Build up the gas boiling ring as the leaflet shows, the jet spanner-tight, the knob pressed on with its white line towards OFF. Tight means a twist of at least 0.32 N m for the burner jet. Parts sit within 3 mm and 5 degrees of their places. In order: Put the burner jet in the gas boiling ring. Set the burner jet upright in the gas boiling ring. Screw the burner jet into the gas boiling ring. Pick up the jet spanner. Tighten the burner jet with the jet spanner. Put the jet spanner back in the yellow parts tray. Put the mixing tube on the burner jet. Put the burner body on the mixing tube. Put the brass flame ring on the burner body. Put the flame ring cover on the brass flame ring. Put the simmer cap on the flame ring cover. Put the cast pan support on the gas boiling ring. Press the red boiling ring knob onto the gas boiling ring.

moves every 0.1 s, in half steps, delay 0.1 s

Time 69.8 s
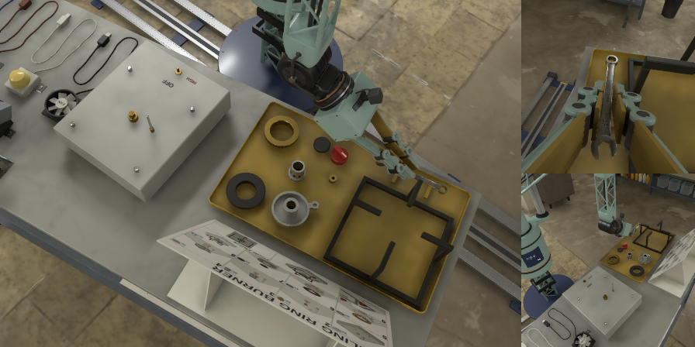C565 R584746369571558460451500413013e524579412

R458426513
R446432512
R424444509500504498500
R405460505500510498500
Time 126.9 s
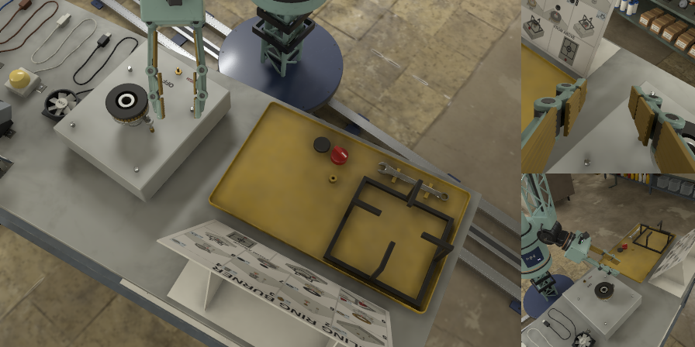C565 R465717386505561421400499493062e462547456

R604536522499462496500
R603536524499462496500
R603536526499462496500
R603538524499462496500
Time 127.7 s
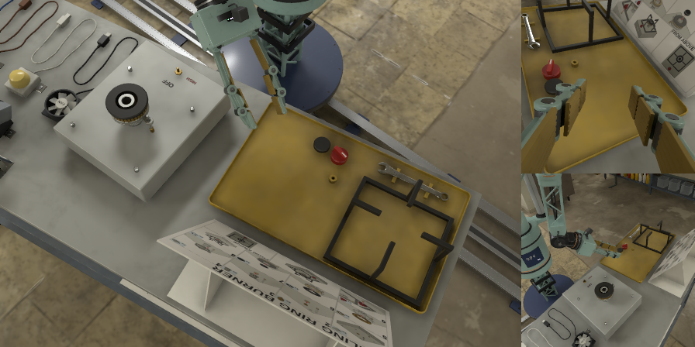C565 R508732394542560433416499446062e466563437

R598544504500472498500
R591544498500482498500
R576542493
R558542489
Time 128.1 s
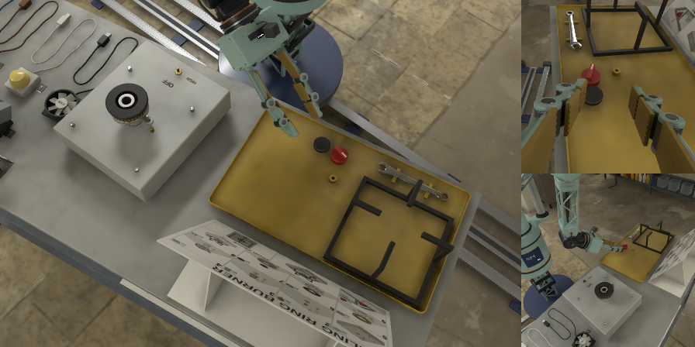C565 R529740394555560442428499431062e476573425

R538534488
R522528486
R508514492
R502506498
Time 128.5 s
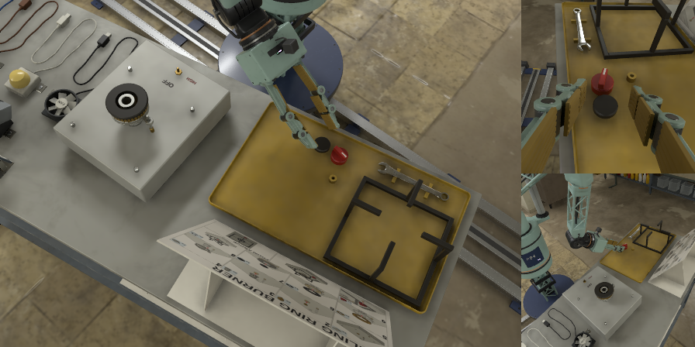C565 R538748392556560443428500430062e484581416

hold
hold
hold
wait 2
R503510497
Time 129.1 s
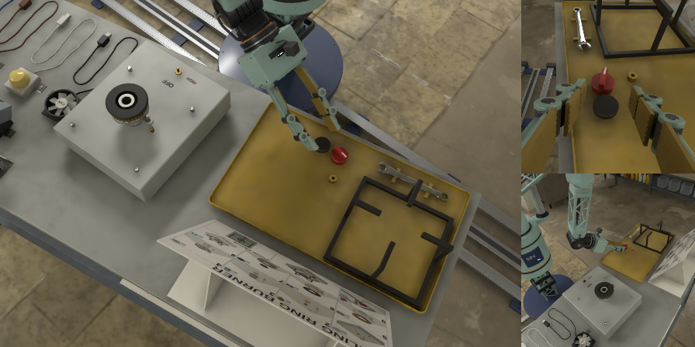C565 R538748391556560443428500430062e484582416

R505522495
R508528494
R505524495
hold
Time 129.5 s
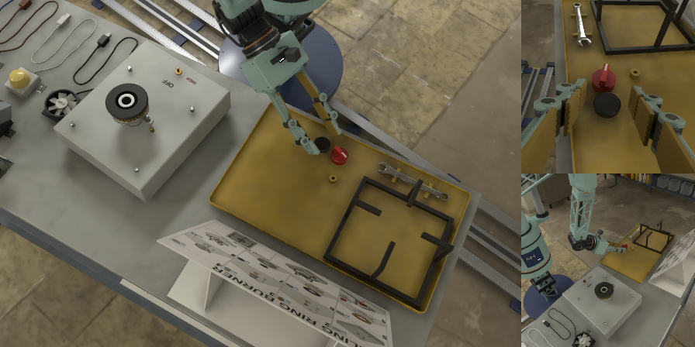C565 R539753391556560443429500430062e485586413

R498504498
hold
R500500500500500500460
R502500500500500500460
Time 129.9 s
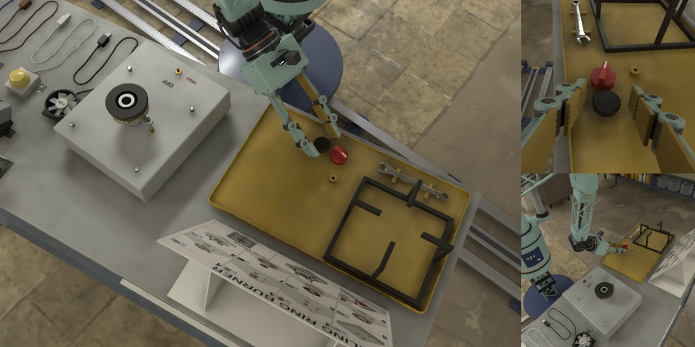C565 R539754390556560443428500430062e485588412

R500500500500500500460
R500500500500500500460
R500500502500500500460
R500500500
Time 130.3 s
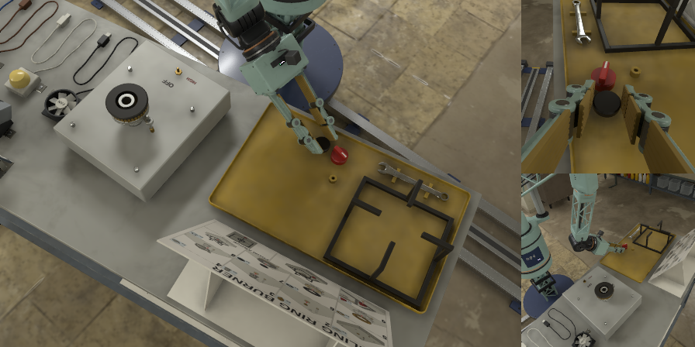C565 R539754390556560443429500430039e485588412

hold
hold
R498488502
R491472502
R472456504
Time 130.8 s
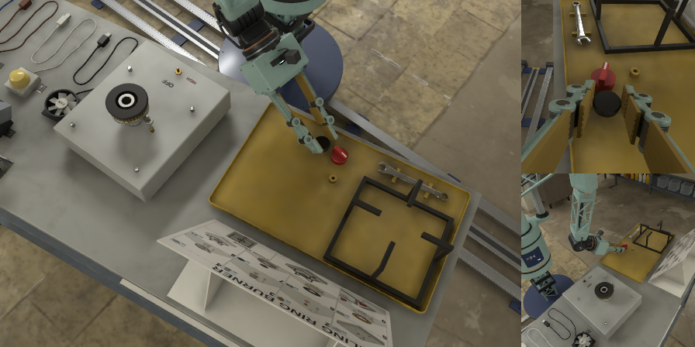C565 R539752390556560443428500430039e485588413

R450448505
R425448503500506498500
R409454502500514498500
R402460500500524500500
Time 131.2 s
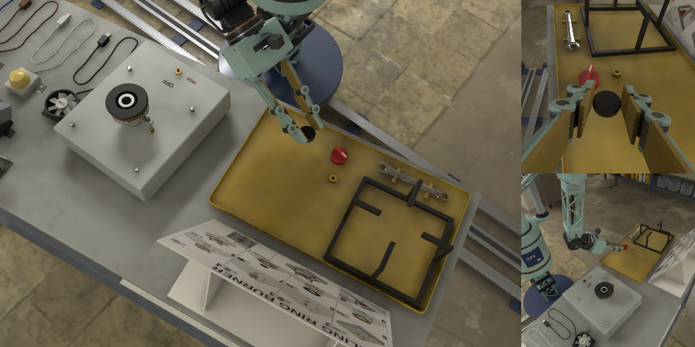C565 R527742391554560441426500433039e477576422

R398460497500530500500
R399460495500534502500
R399462493500534502500
R399464491500534502500
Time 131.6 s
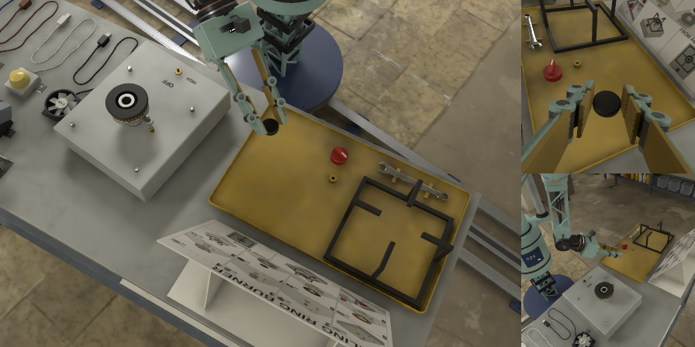C565 R506734391541560431414501449039e465567434

R397464491500536502500
R398462489500536502500
R397462491500536502500
R397462491500536502500
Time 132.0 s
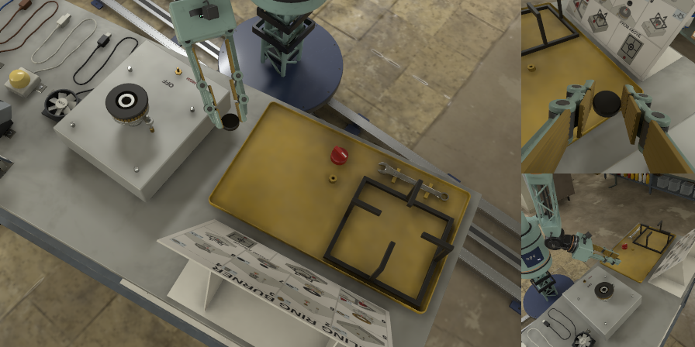C565 R484726389524560424404501471039e460559445

R397462495500536502500
R397462501500536502500
R398460507501536504500
R400460514501536504500
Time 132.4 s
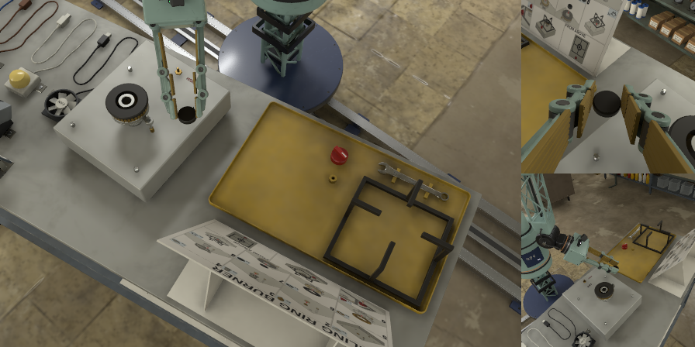C565 R462718389506560420400502494039e458550455

R402460523502534502500
R405464530500528502500
R415470532500520502500
R430488527
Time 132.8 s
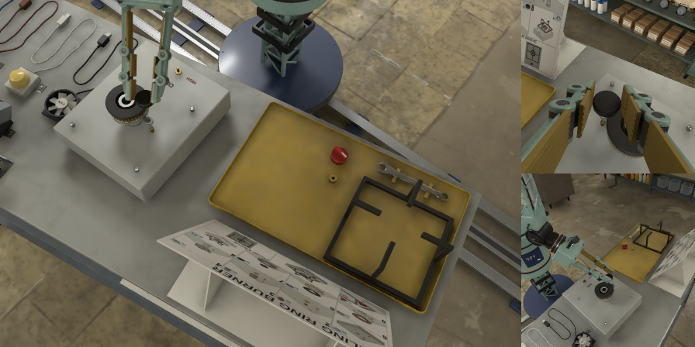C565 R442710394489560421401501514039e457542466

R448508519
R471524510
R489526504
R498518500
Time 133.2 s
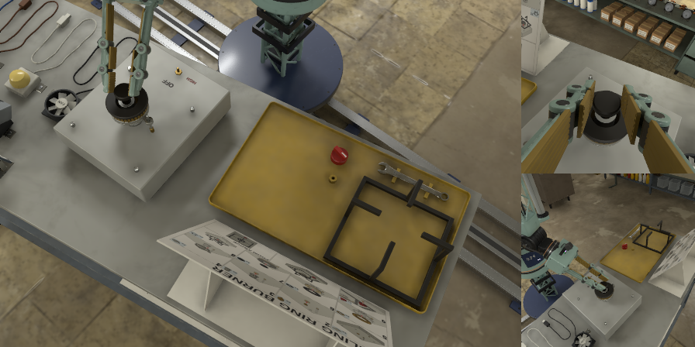C565 R433712398487560421401501517039e450543471

hold
R502500500502502500500
hold
hold
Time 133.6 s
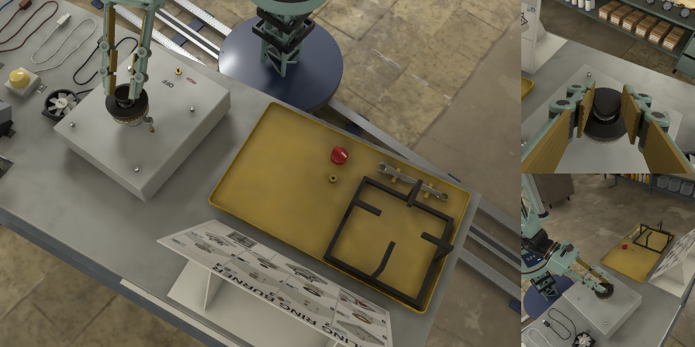C565 R433714397486560421402500518039e449545469

hold
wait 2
R500506500498500500500
R500514500
R498518500
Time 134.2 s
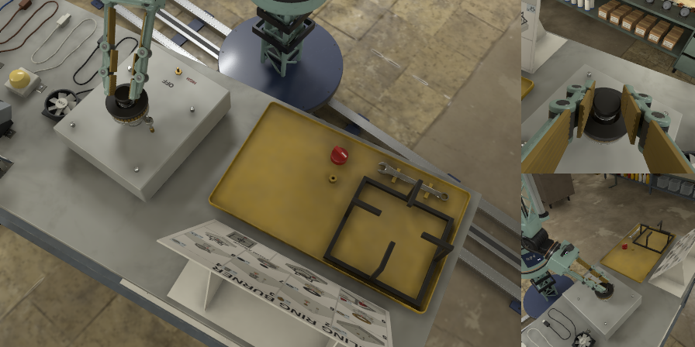C565 R433714397486560421402500518039e449545469

R500516500
R500508502
hold
hold
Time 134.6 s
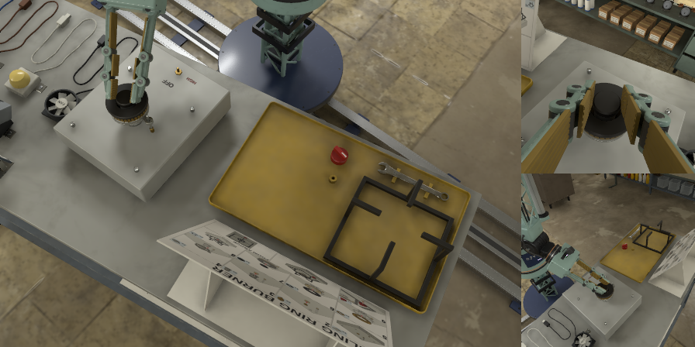C565 R433717397486560421402500518039e446549466

hold
R500500500
hold
R500500500500500500514
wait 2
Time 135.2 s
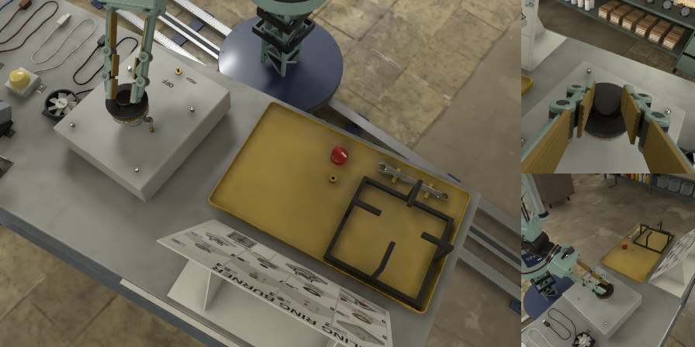C565 R433717397486560421402500518041e447548466

hold
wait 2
R499488504
R500474508500500500540
R515464506500500500540
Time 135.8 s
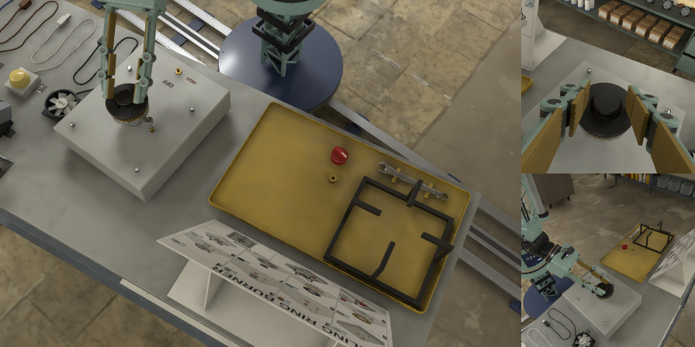C565 R433716398486560421402501518053e447548467

R534464494500500500540
R562482473500496500540
R582500455496490499540
R593516445493480496540
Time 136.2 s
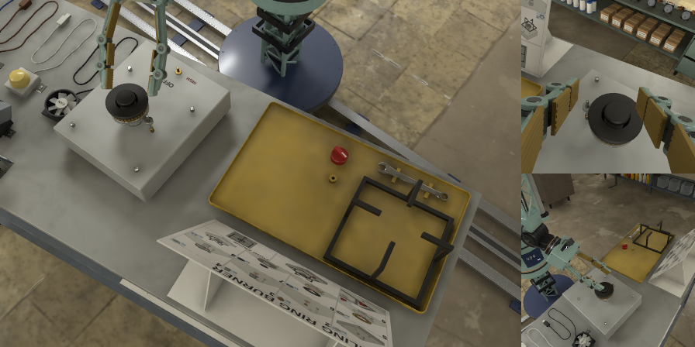C565 R440710396487560421401501517090e455542469

R597520444489472495530
R598520447487468493500
R600522447485464493500
R599520451483462492500
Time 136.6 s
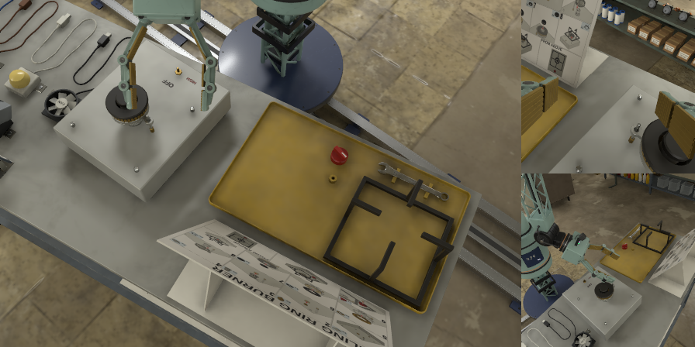C565 R460714385501555417400503501134e459549456

R601522453484462490500
R603524454484462490500
R602524456484462490500
R602522456484462490500
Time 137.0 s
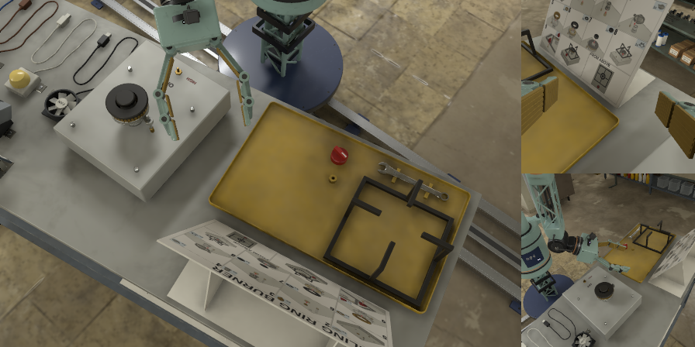C565 R481718375524547415403507476134e459560443

R604522458486462491500
R604522460485462493500
R602524460483462492500
R604522460484464490500
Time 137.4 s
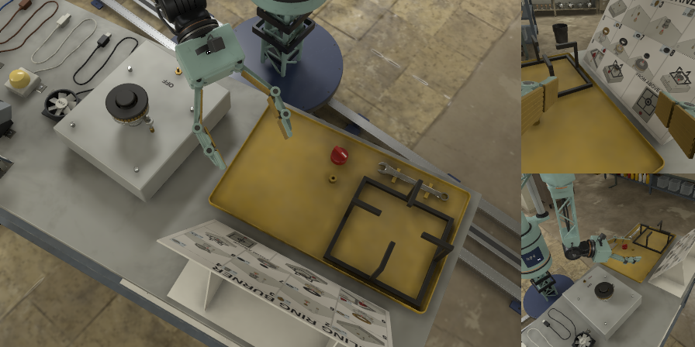C565 R503723365547537420413507452134e462573431

R602522460486464491500
R602522458485464493500
R601524455485464493500
R602524456485466493500
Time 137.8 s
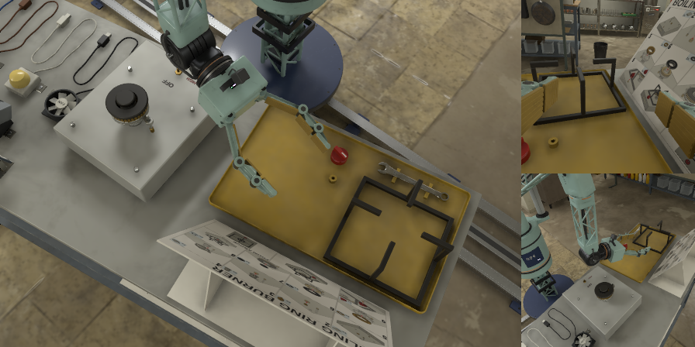C565 R525727356568527432428506431134e469586419

R598522457487468493500
R599524455489472493500
R597526454491480494500
R585532460493490496500
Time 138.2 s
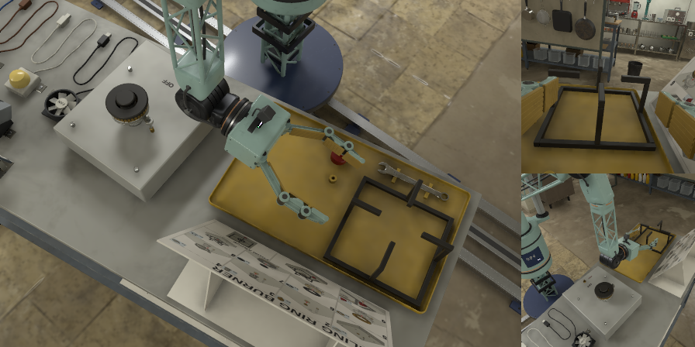C565 R546732347584518448447502415134e480600408

R572536465496496499500
R558544470
R549548474
R533544483
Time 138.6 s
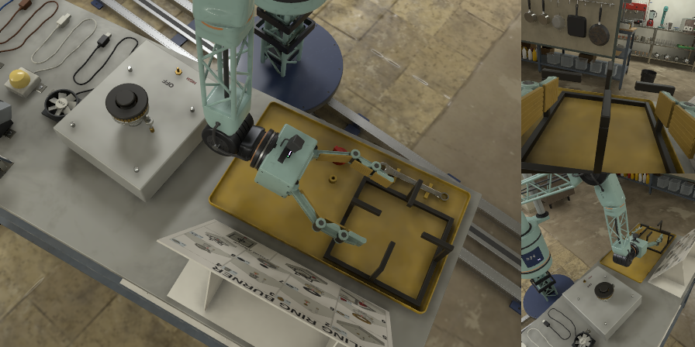C565 R562739339587516454453501411134e493610400

R517534489
R507518495
R502506498
hold
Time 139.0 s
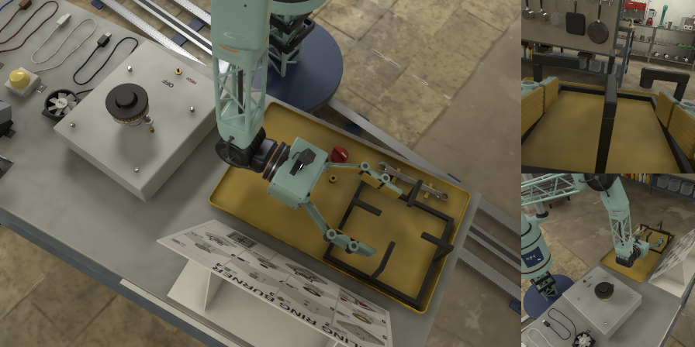C565 R567746336587515453453500412134e497617397

hold
hold
hold
hold
R507500495
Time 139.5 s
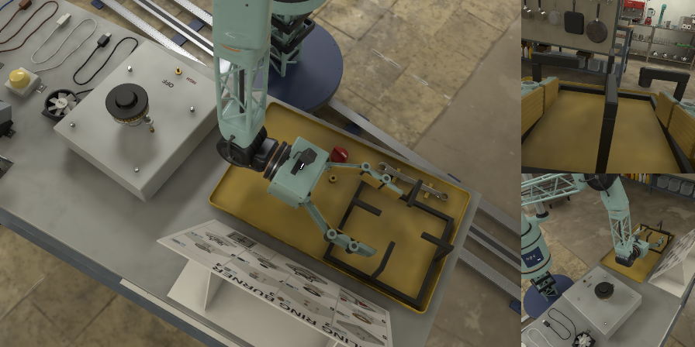C565 R567746336587516453452500412134e498617397

R519500490
R533502483
R538502478
R533500481
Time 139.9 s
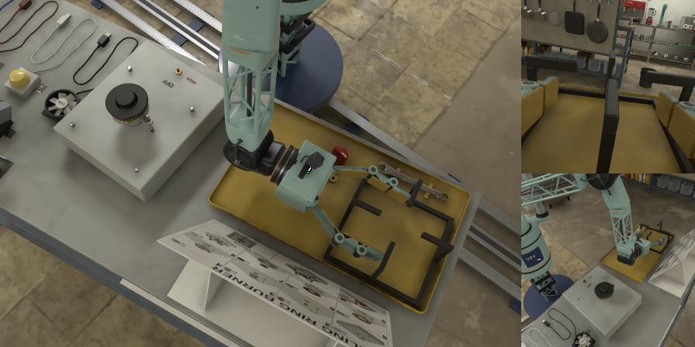C565 R572747334587516453452500412134e501617396

R524500487
R512500494
hold
R500498500
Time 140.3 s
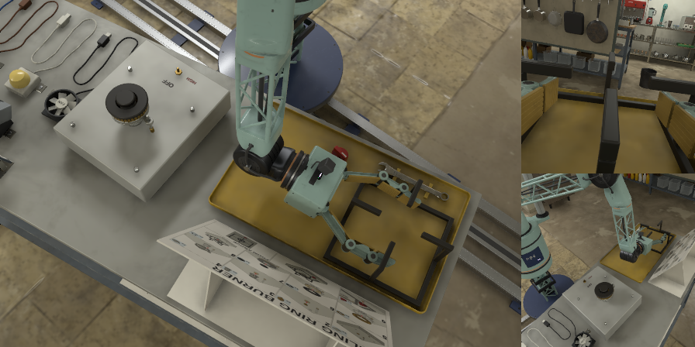C565 R576747331587516453452500412134e506618396

hold
hold
R500496500497500497500
R500490500495500493500
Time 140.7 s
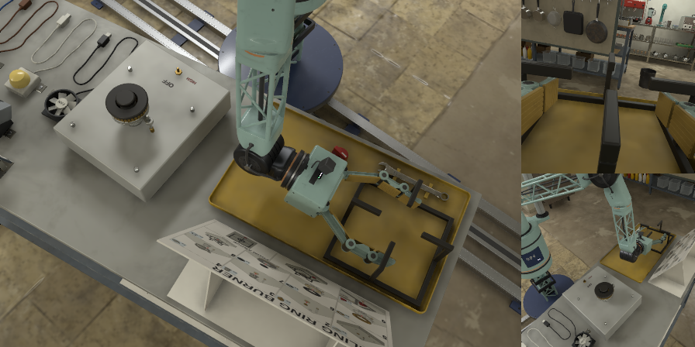C565 R576746331587515453452500412134e506618396

R500482498494500488500
R502476498493500486500
R502470498491500484500
R500462498491500484500
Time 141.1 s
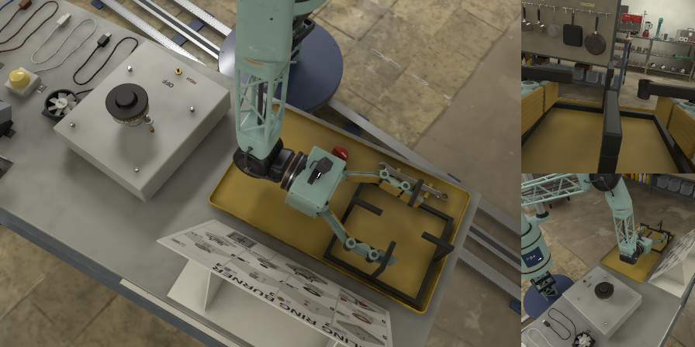C565 R577743331588507452452500412134e505621395

R500454498494500490500
R500444500
R493428505
R479422510
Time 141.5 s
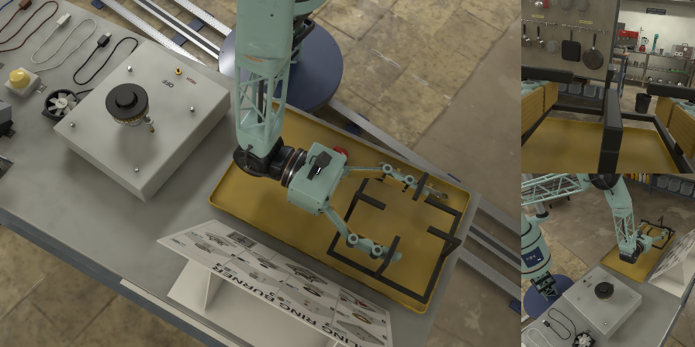C565 R577734331588500452452500412134e506620395

R459424519
R440432527
R420444535498500498500
R409454541
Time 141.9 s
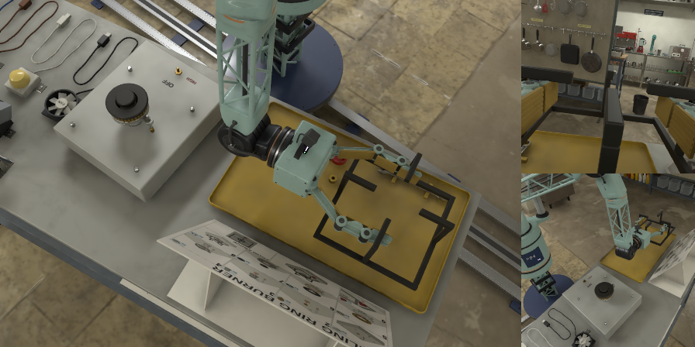C565 R567719335587501451451500413134e499605401

R402462541
R402462541500500500500
R404464544500500500500
R404464544498500500500
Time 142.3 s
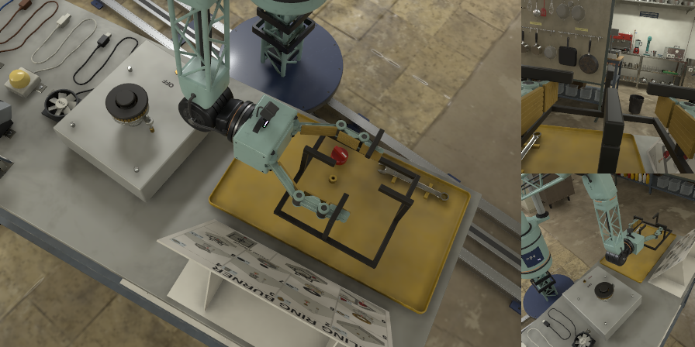C565 R547712344586501449449500414134e483596409

R402466543498500498500
R402466543500500498500
R402466543500500500500
R401466545498500500500
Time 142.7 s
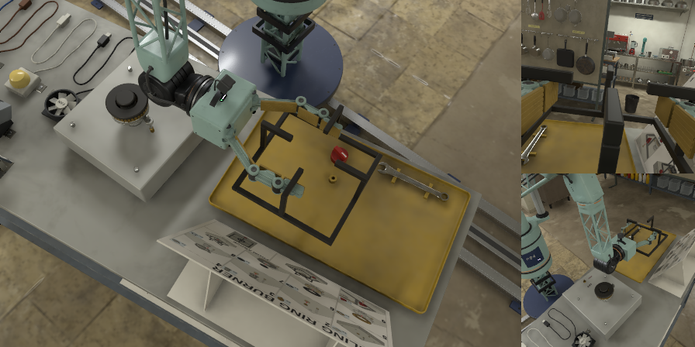C565 R526705353585500448448501415134e466590418

R402468543498502500500
R400468543
R402466543500502500500
R400470543
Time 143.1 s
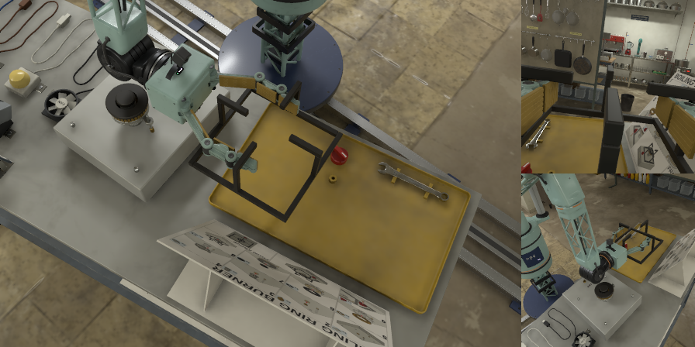C565 R506699363584500446446500416134e450584429

R401472545500502500500
R398478544
R398482544498502500500
R398486544
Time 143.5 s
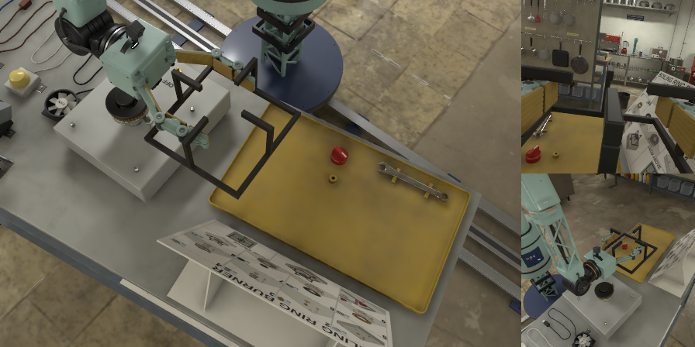C565 R484694372583501444444500417134e436580442

R399492545498502498500
R399496545500504500500
R399506545500504500500
R399508547
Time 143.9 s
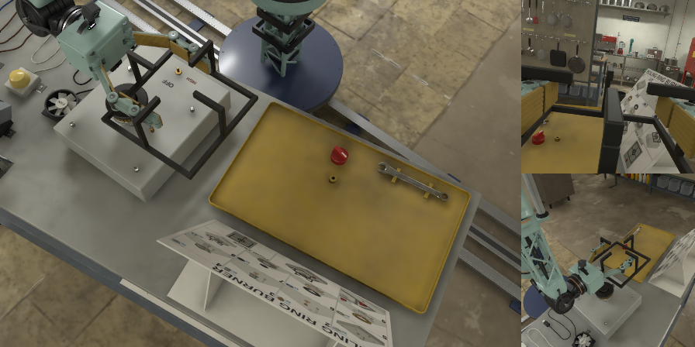C565 R463693381582500443443500418134e423580454

R399518545500502500500
R402522541
R418534537
R434550528
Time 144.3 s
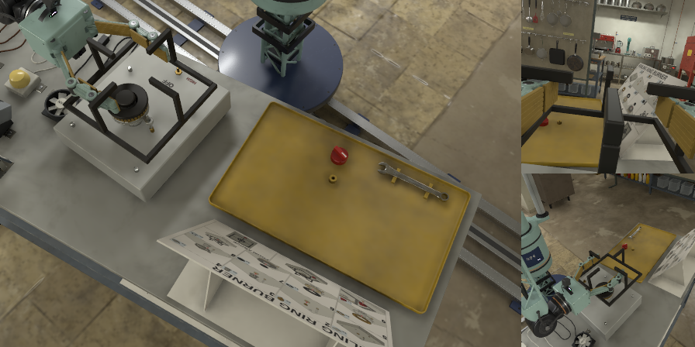C565 R442697391581500442442500419134e409586464

R459562519
R475570511
R489566504
R498558502
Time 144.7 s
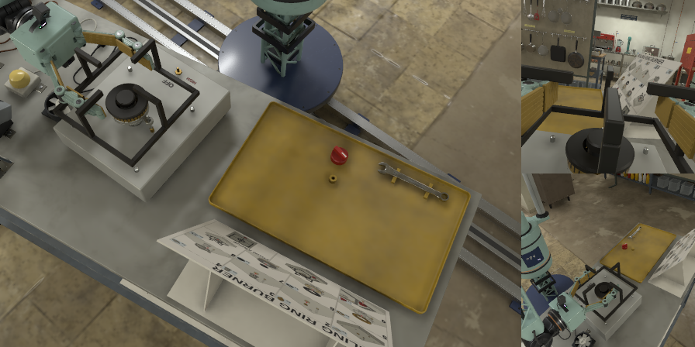C565 R434711394582500442442500418134e400599467

R502540500
R502524500
R500508500
hold
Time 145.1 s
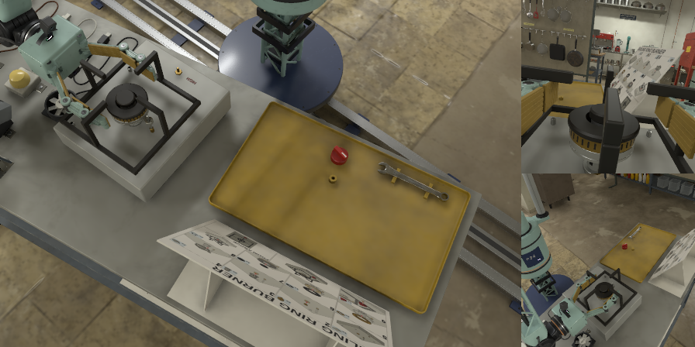C565 R434719394581499442442500419134e397607465

hold
hold
hold
hold
hold
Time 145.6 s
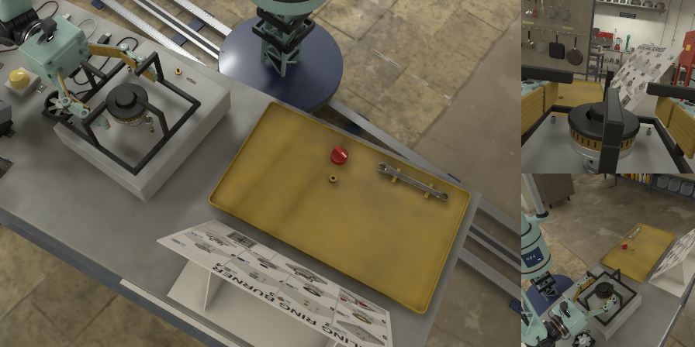C565 R434719394581500442442500419134e397607465

hold
R500500500
R500504502
R502510502
R502512500
R500514500
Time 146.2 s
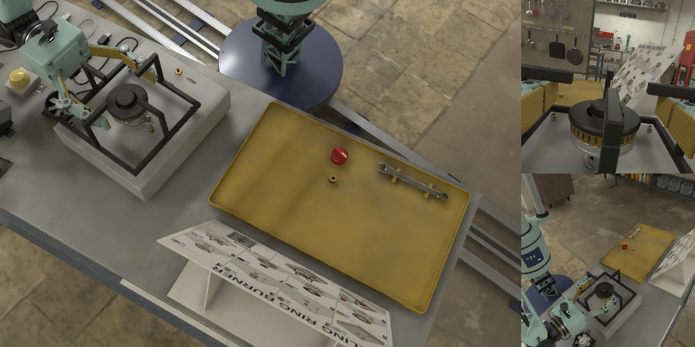C565 R434721394581500442442500419134e396609465

R500512500
R500512502502502502500
R500512500505502507500
R500510502506500508500
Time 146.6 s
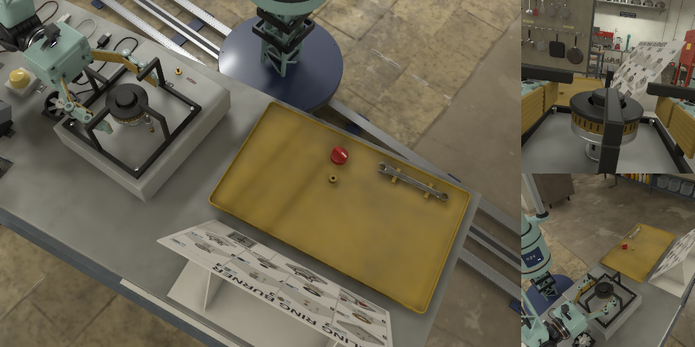C565 R434724394581500442442500419135e395612464

R500510500
hold
R500504500502500502500
hold
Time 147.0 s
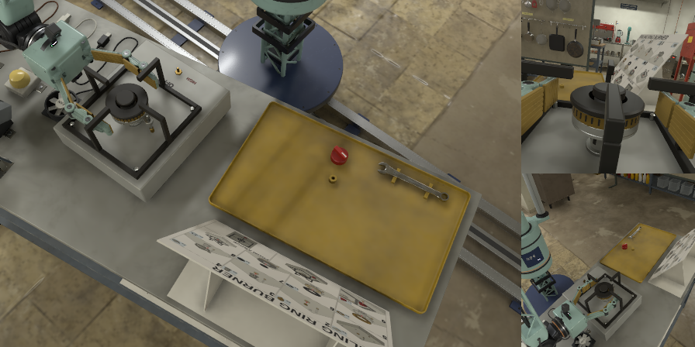C565 R434726394581504442441500419134e396610464

hold
hold
hold
hold
R488500508
